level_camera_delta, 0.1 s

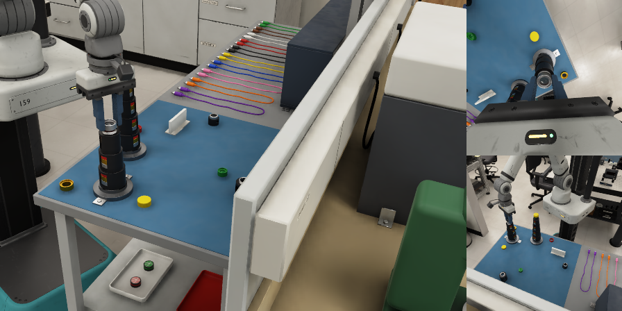R -230 555 1012, 0 100 -1, -74 0 -67, 30. Base. Camera 732, 3 52 85, 100 -6 0

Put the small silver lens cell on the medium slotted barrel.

R499505500500500500489 B500500500
